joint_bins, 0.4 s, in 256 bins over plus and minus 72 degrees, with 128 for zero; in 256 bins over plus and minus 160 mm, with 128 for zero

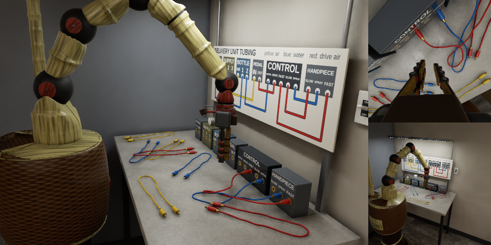R joints 15 26 25 89 0 41 22, 610 -159 114, -1 0 -100, -60 -80 0, 24. Torso joints 257. Base. Camera 128 -1084 516, 32 91 -26, 94 -33 2

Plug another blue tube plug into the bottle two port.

126 119 132 139 128 121 188 47 128 128 128 128
